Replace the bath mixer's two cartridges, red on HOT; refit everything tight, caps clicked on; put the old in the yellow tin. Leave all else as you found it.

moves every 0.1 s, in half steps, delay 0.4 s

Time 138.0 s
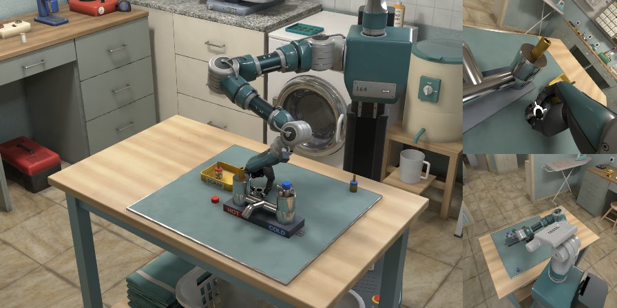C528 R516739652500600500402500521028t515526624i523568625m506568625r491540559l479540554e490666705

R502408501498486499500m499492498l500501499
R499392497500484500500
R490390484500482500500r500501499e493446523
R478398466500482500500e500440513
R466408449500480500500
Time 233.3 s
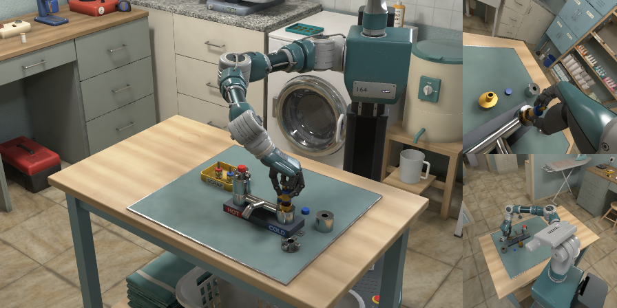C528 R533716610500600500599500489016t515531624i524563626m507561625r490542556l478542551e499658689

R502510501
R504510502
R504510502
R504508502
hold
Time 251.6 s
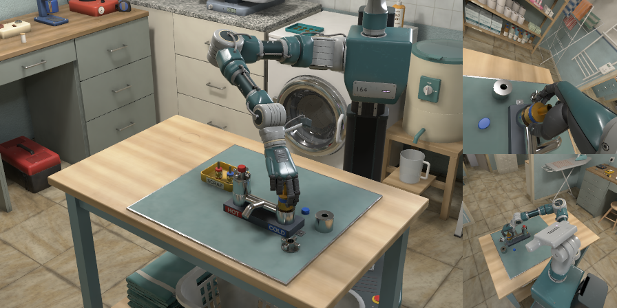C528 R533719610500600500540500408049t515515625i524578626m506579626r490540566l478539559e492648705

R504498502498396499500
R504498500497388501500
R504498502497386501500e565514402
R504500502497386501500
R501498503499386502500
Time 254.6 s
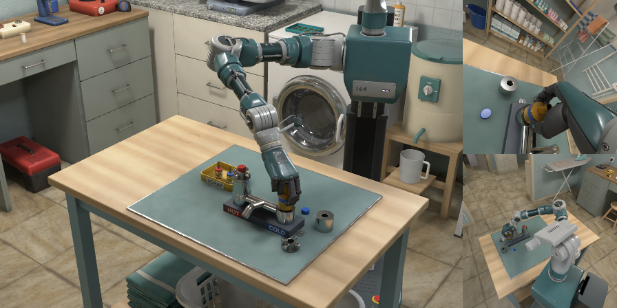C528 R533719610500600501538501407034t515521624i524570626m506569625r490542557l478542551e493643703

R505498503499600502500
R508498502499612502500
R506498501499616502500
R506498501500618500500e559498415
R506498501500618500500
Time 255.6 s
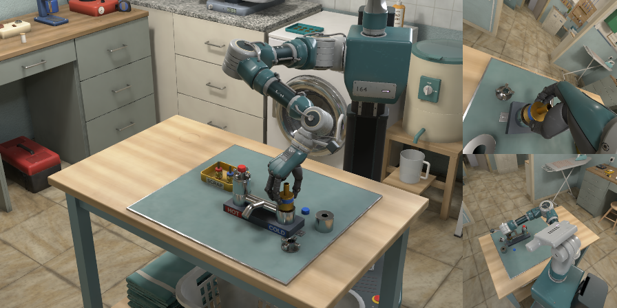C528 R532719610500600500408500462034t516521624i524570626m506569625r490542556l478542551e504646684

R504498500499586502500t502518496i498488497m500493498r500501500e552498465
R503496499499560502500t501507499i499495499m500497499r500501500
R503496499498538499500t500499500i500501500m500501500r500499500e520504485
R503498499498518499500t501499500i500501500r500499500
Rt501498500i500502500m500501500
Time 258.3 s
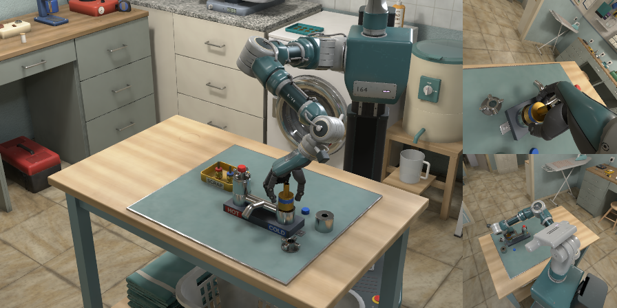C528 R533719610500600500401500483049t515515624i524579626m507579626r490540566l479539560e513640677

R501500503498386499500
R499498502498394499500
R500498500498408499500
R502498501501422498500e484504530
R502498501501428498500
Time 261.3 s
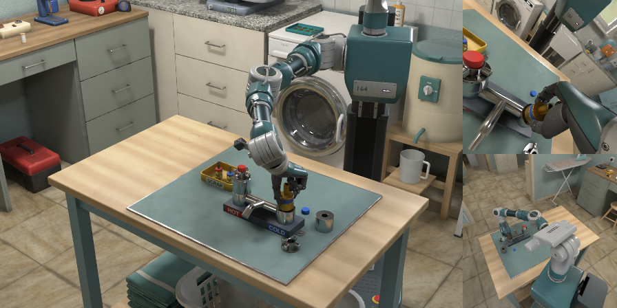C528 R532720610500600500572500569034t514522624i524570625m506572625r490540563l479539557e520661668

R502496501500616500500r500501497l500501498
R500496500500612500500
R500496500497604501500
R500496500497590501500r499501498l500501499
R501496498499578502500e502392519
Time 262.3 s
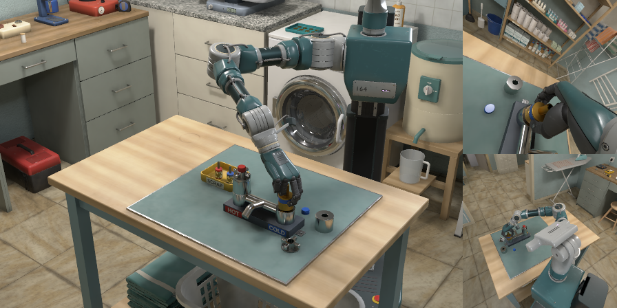C528 R533720610500600501556500417034t515521624i524569625m506571625r490542556l478541551e491655704

R499498502499580502500e497542488
R501498503501596503500
R499498502502610501500
R502498501500616500500
R501498503500618500500e556498418
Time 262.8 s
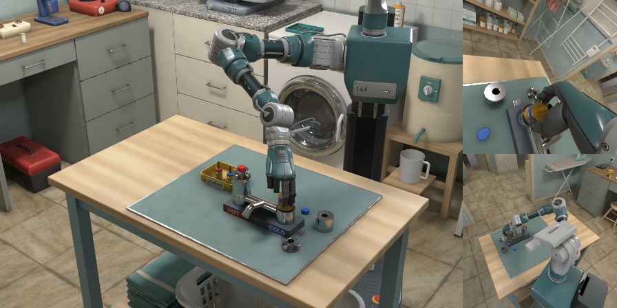C528 R533720610500600500493500400034t516521624i524570626m506571625r490542556l478541551e493646702

R501498503501616503500t500522494m500491497r500501500l500501499
R501498503504616502500e571498418
R501498503502616501500e572500426
R500498504502616501500
R502498505502616501500e565520442
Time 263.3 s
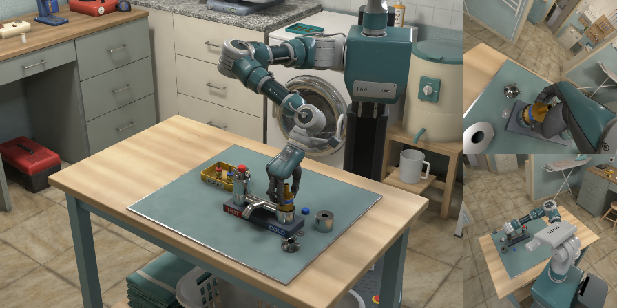C528 R533720610501600499419500441034t516521624i524569626m506570625r490542556l478541551e500647689

R502498505502604501500e560510453
R503498504502588501500t502520495i498490498m500491498e552500465
R503498504500562500500t501509498i499496499m500496499e539498472
R503498504500540500500t500499500i500501500m500500499
R503498504500520500500t500499500m500501500
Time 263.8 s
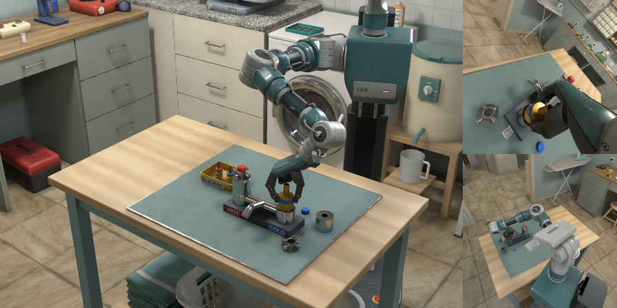C528 R532720610500600500410500543034t514521624i524569625m506571625r490543556l478542551e519649670

Rt500499500i500502500m500502500
Rt500499500i500502500m500502500
Rt500497500i500504500m500504500
Rt500495500i500507500m500505500r500499502l500498503
R502500501500496500500t501497500r500498506l501497505
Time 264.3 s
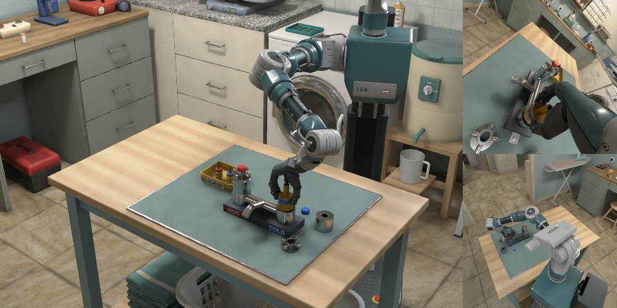C528 R532720610500600500429500570038t514518624i524570626m507572625r490543556l478542551e524649667

R504498502500478500500t501499500r500499504l501497505
R504498502500454500500r500499503l501499505
R502498501497424501500t500501500r500500502e474470523
R502498501497402501500l500500503
R501498503498390499500r500500502
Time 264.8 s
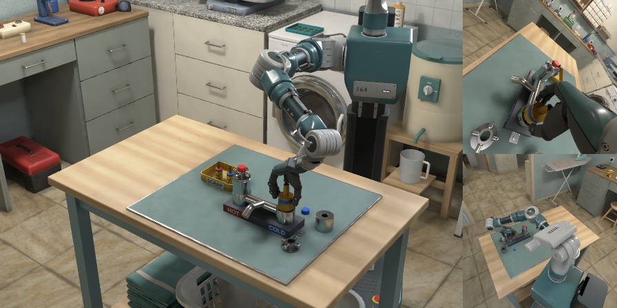C528 R532720610500600500425500566049t515514624i524578626m507578625r490541561l478539555e524649667

R501498503500386500500r500500502e442476554
R502498501500386500500r500500502
R504498500497386501500r500500502e437484568
R504498502498388499500
R502498501498388499500e437502579
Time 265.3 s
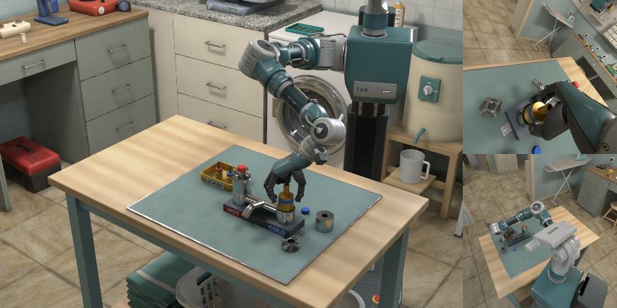C528 R532720610500600500400501491048t515515624i524578626m507578625r490541564l478539559e514642676

R502498501498388499500e435528582
R501498503498390499500
R499500502498402499500
R500498500498416499500
R502500501500426500500
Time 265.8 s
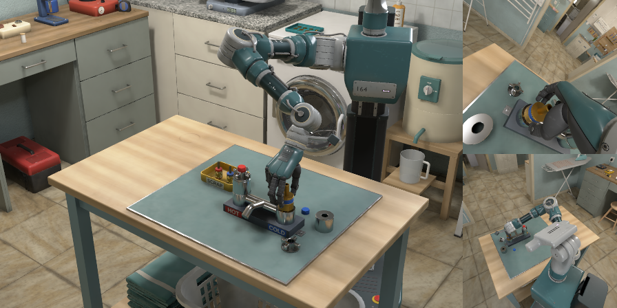C528 R533720610500600500443500418048t515515624i524578626m507578625r490541566l478539559e501640690

R502498501500430500500
R500498500498432499500
R500498500498432499500e489558504
R501498503498428499500e492574498
R502500505500420500500
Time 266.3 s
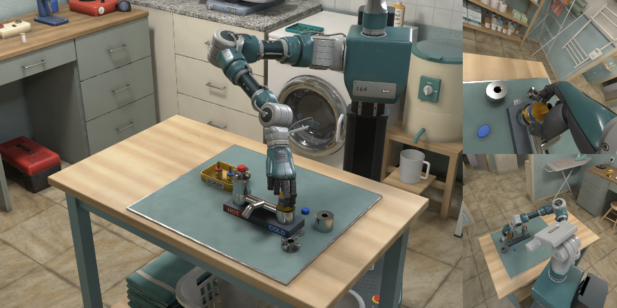C528 R533720610500600501523501403048t515515624i524578626m507578625r490541566l478539559e492645704

R503498504498412499500
R504498502498402499500
R504498502498392499500
R504500502498386499500e558518408
R504500502498384499500
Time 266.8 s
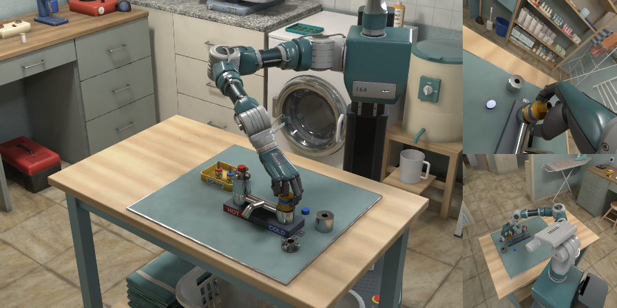C528 R532720610500600500571500430048t515515624i524578626m507578625r490541566l478539559e491656703

R504498502497386501500
R503498504499386502500t500502500i500497500m500498500e594504403
R503500504498386504500t500505500i500494500m500495500
R501500503498386504500t500505500
R501498503498396504500t500505500i500494500m500495500e582486439
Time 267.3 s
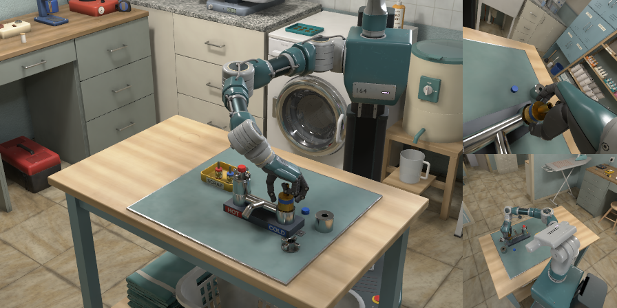C528 R532720610501600500599499515048t515515624i524578626m507578625r490541566l478539559e502663685

R501498503500412504500t500504500i500494500m500495500
R501496503500450504500t500499500i500494500m500495500
R499498502500492504500t500503499i499496499m500499499e516488490
R497498501499544502500t500513497i499494498m500497498r500500498l501500499
R499498502499586502500t501522495i498490497m500493497r500500497l501500497
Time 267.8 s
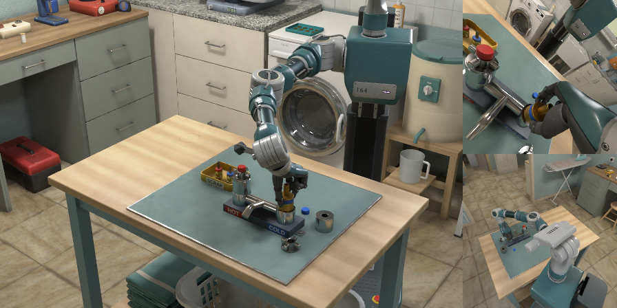C528 R533720610502600500547499588038t515519625i524572626m507572625r490541566l478539559e522663667

R499498502502610501500t502522495i498488497m499490497e429504549
R501496503502616501500t504521495i498487497r500500497l501500497
R501496503502616501500r500500497
R501496503500618500500m500490497l501501498
R502496501502618501500r500500497l500500498
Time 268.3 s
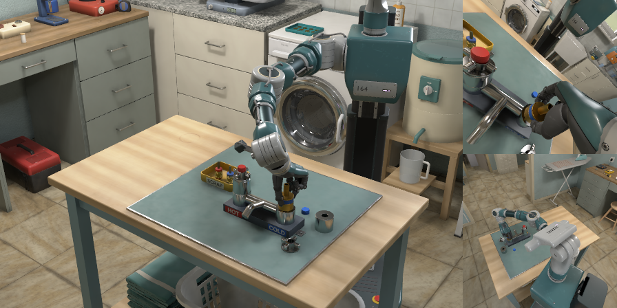C528 R532720610501600500573500568034t513522624i524571626m506571625r490541563l479539557e518661670

R502496501502618501500
R502496501500614500500r500501497l500500498
R502496501499610502500e461442574
R502496501497596501500
R502498501500582500500r499501499l500501499e492434532
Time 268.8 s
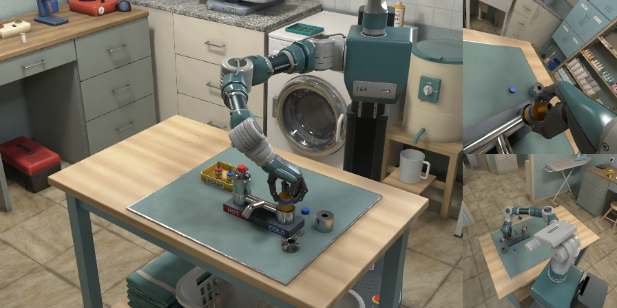C528 R533720610500600501599500487034t514522624i524571626m506571625r490540559l479539554e501661687

R502498501500574500500
R502498501500570500500e513432501
R502498501499564502500r500501499l500501499e514444498
R502498501500562500500e508476497
R502498501500562500500e499510497
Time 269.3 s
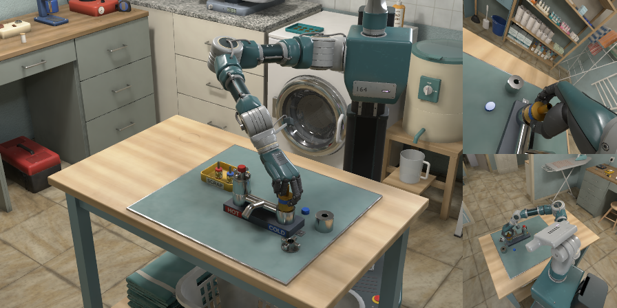C528 R533720610500600501558500419034t515522624i524571626m506571625r490542557l479540552e492650702

R502500501500572500500e491542496
R502500501500586500500e499552479
R502498501500594500500
R502498501499588502500
R502498501501568503500
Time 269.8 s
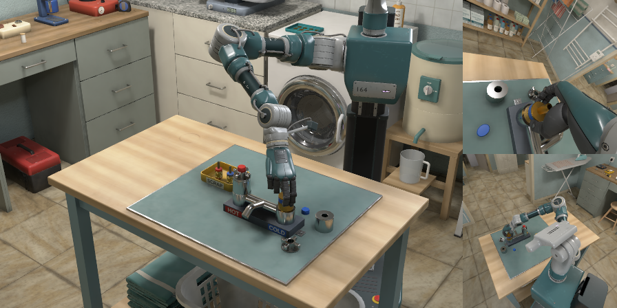C528 R533720610500600500501500400034t515522624i524571626m506570625r490543556l478541551e494643702

R502498501500538500500
R502498501500514500500
hold
hold
hold
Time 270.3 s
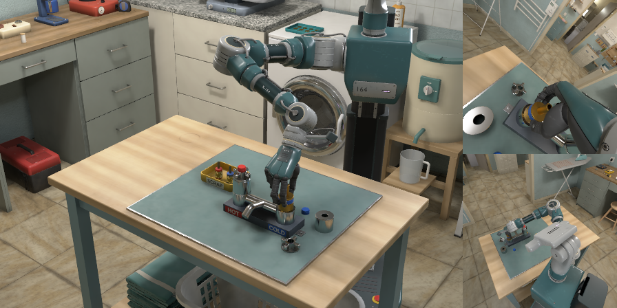C528 R533720610500600500444500417034t515521624i524571626m506570625r490543556l478541551e497647695

R502498501500506500500
R502498501500512500500t504533489i497482494m500486495
R502498501500520500500t506542483i497476492m500481493
R502498501500524500500t506543482
R502498501500528500500t507544481i497476491m499480492
R502498501502530501500i496476492
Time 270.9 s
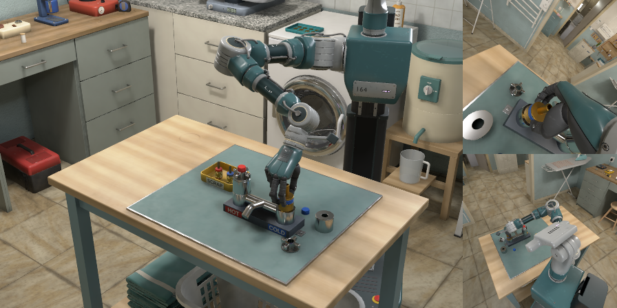C528 R533720610500600500440500420034t515521624i524570626m506570625r490543556l478541551e498647693

R502498501502532501500
R501498503500532500500
R503498504500532500500t511544481
R501500503500532500500e520498476
R501500503502534501500
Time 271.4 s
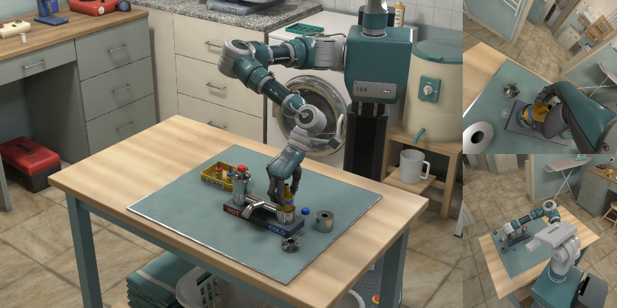C528 R533720610500600500422500438033t512522624i525569625m507569625r490543556l478541551e502647687

R503498504500534500500
R503498504500534500500t513544481
R501498503500532500500
R503498504502524501500
R503498504502518501500t515544481
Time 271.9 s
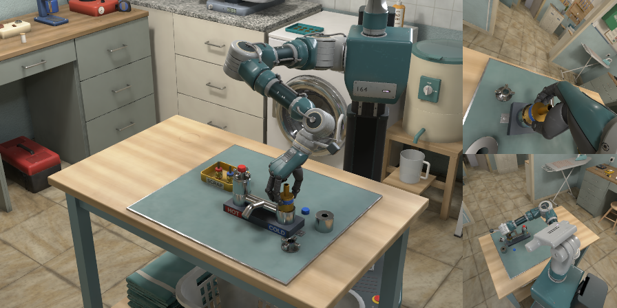C528 R533720610500600500408500461032t510522624i525569625m507570625r490543556l478541551e506647682

R503498504500514500500
R501498503500514500500t516543481
R501498503500512500500
R504498502500498500500
Rt518543481
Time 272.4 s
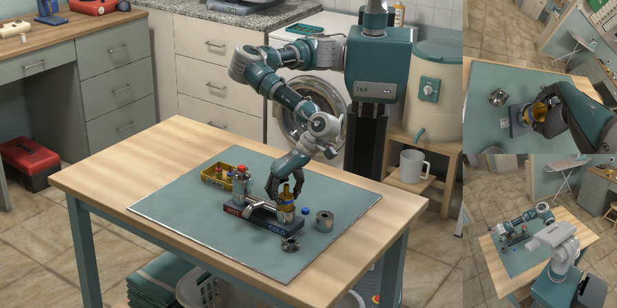C528 R533720610500600500402500478032t510522624i525568625m507570625r490543556l478541551e509648679

hold
hold
hold
Rt512528492i497486496m499487496
R502496501t502505500i499497500m500498500
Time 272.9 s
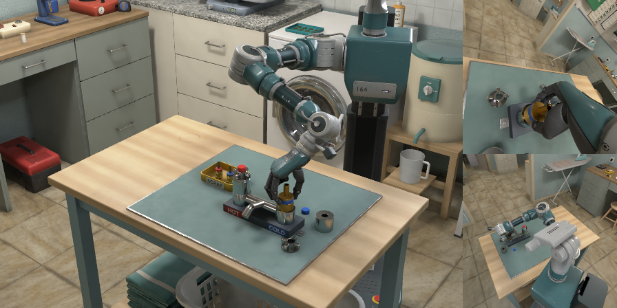C528 R533720610500600500402500478032t511522624i525569625m507570625r490543556l478541551e509648679

Rt500499500i500501500m500501500
R504494502t500499500i500501500m500501500
Rt501499499i500502499m500502499
R504492502t501498500i500502500m500502500
R502484501t503493500i499507500m500507500r500499502l500499501
R501470503t503493500i499509500m499509500r500499504l500499503
R501448503t503496500i499506500m499506500r500497505l501498506
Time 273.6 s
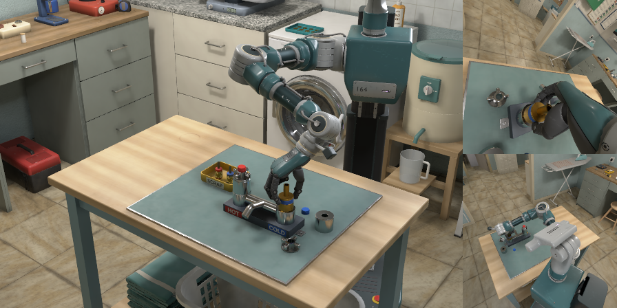C528 R533719610500600500402500479037t510519624i525571626m507572625r490543556l478541551e509648679

R504432502t502500500i499502500r500499506
R504424502500506500500t502496500i499505500m500505500e507462503
R504428502500514500500m500504500r500501503l500500502
R511446501500518500500r500500502l500500502
R522468501502518501500r500500502
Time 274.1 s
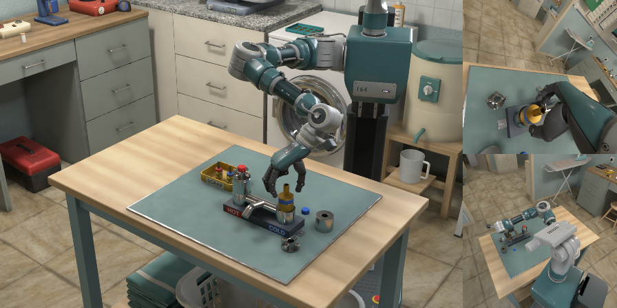C528 R533712610500600500402500479053t514513624i524580626m506581625r490540561l478539555e508646680

R535492501502524501500l500500502e535488472
R549508499500528500500e551482462
R565524497500534500500e565480455
R579536497500538500500e575496447
R582544499500540500500l501500500e581506445
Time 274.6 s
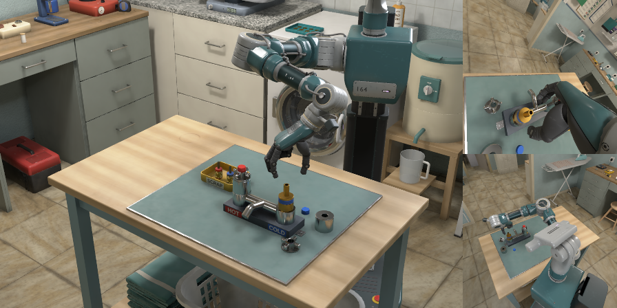C528 R536699610500600500400500494061t515509624i524584626m506585625r490541565l478539559e513638678

R578550499502540501500e576520451
R560558499500538500500e561534458
R542568500500538500500e547550465
R522574501500536500500e532556473
R510574502500532500500
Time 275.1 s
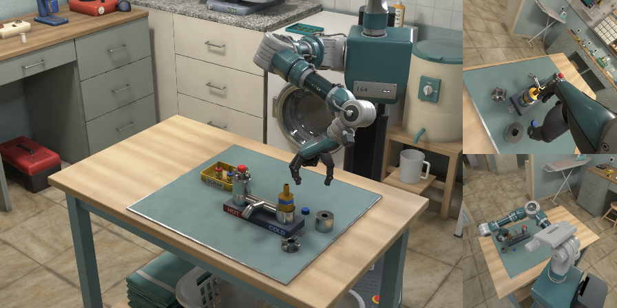C528 R552707609500600500403500523061t515509624i524584626m506585625r490541566l479539560e527637668

R503560504500522500500
R501540503500512500500
R502518501
R502506501500502500500
hold
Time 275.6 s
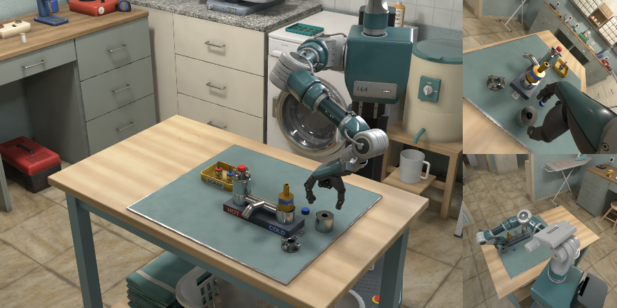C528 R559724608500600500414500551061t515509624i524584626m506585625r490541566l479539560e538647660

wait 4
R504504502
R505512503
R506524505
R505530504t500502500i500498500m500498500
R503528504t500505500l500500499
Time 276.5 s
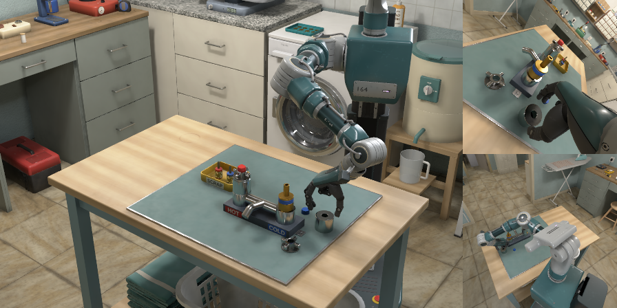C528 R559728608500600500416500554061t515509624i524584626m506585625r490541566l479539560e539652659

R502520501t500502500m500498500l500500499
Rt500504500i500498500m500498500
R504502502t500499500i500499500m500499500l500500501
hold
Rt500505500i500495500m500495500
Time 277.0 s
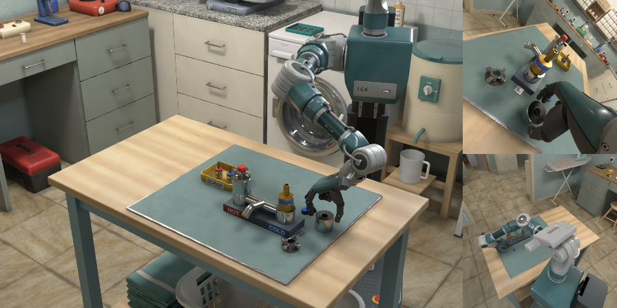C528 R559734609500600500416500554057t515512624i523583626m506583625r490541566l479539559e540656658

Rt500505500
Rt500505500i500495500m500495500
Rt500499500i500498500m500495500
Rt500502500m500499500l500500499
Rt500507499i500497499m500498499r500500499l500500498
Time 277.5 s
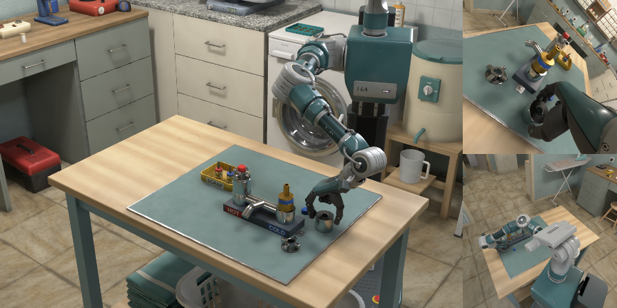C528 R560735609500600500416500554050t515514624i523579626m506580625r490541566l479539560e540656658

Rt501512499i500495499m500497499r500500497l501500497
hold
Ri499494500m500495499r500500497l501501497
Rr500500497
Ri499494499l500500498
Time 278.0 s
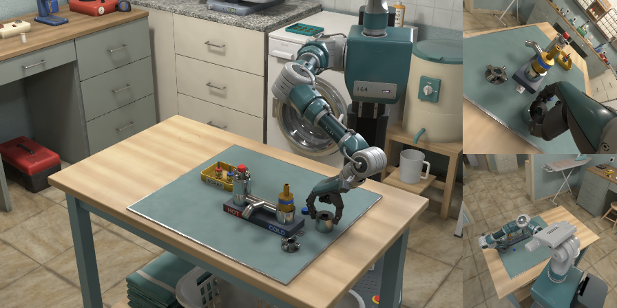C528 R560735609500600500416500554046t515516624i524577625m506577625r490541565l478539559e540656658

Rr500500497l500500498
hold
R502496501t501512498m500495499r500501497l500501498
R502488501t501513498i500493499m500494498l500501498
R502472501499498502500r500501498
R503448504499488502500m500494499l500501498e492464507
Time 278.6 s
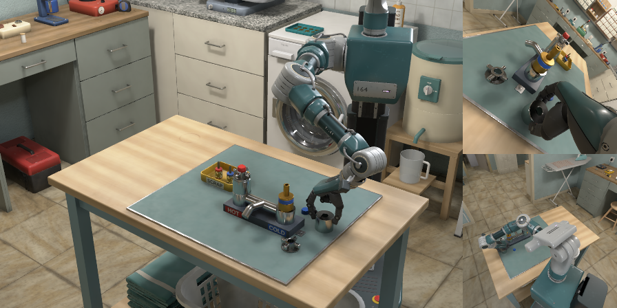C528 R560735609500600500416500554045t515516624i523576625m506577625r490540559l479540554e540656658

R501424503500478500500i499493499r499501499e488444512
R495404502500470500500e480432519
R484398501500466500500e473432525
R463402503500464500500e457438535
R443412504500464500500e447442544
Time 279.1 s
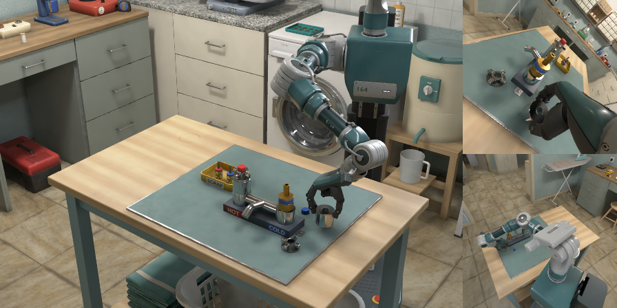C528 R560728609500600500413500550045t515517624i524576625m506577625r490542557l478541551e539652659

R428420504500464500500e440452549
R423426504500466500500e440456554
R428436504500466500500e444464553
R437446504499468502500
R453466502499474502500
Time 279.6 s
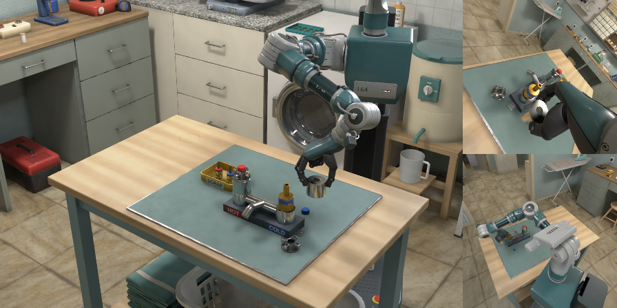C528 R551705609500600500403500522045t515517624i524576625m506577625r490542556l478542551e530636666

R469488501500480500500
R484520501500482500500
R495544502500484500500
R499558502499488502500
R502560501
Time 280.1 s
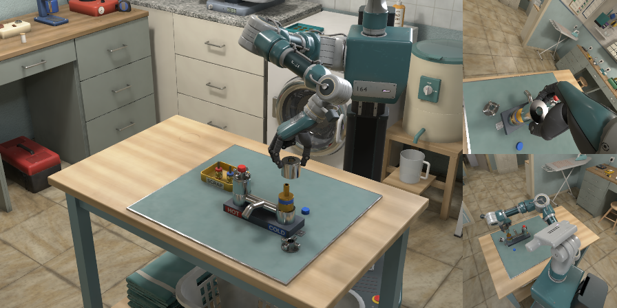C528 R534692609500600500400500495045t515517624i524576625m506577625r490542556l478542551e516627680

R504550502e500520491
R504534502
R504516502
hold
hold
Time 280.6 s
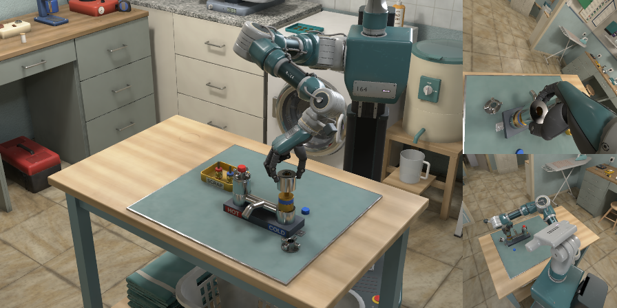C528 R533705609500600500401500486045t515517624i524576625m506577625r490542556l478542551e513633679

hold
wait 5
R503502504
R504506506
R502510505
R503510504
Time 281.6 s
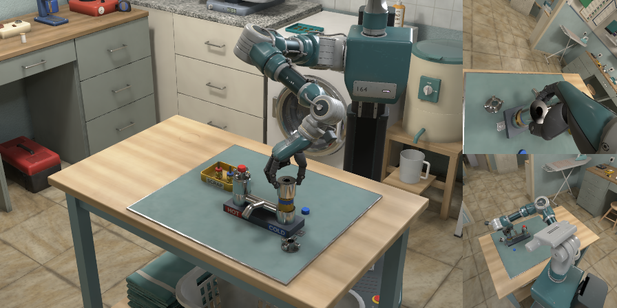C528 R533707609500600500401500486045t515517624i524576625m506577625r490542556l478542551e514634679

R502510501
R504508502
R502508501
R504508502
R502510501
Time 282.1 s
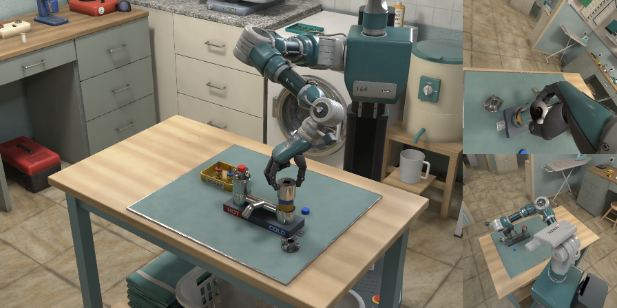C528 R533709610500600500401500486045t515517624i524576625m506577625r490542556l478542551e513635679

R502508501
hold
R503500504
hold
hold
